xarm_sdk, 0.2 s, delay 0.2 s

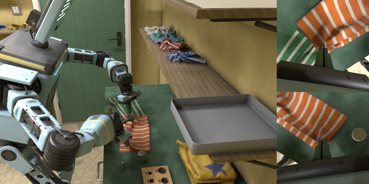R 466 -188 849, 34 29 -90, 63 -77 -1, 2. L 497 85 857, 9 -12 -99, -78 -63 1, 2. Base. Camera 434 -1056 1600, 9 88 -47, 99 -10 0
right.set_servo_cartesian([465.7, -187.7, 849.0, -179.3, -26.3, 39.0])
right.set_gripper_position(14)
left.set_servo_cartesian([496.6, 84.8, 857.0, 179.6, -8.3, -50.8])
left.set_gripper_position(19)
base.move(0.0, 0.0, 0.0)

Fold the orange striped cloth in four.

right.set_servo_cartesian([459.9, -187.7, 845.5, -179.3, -26.3, 38.9])
right.set_gripper_position(27)
left.set_servo_cartesian([490.8, 85.9, 854.1, 179.5, -7.8, -50.9])
left.set_gripper_position(41)
base.move(0.0, -0.1, 0.0)
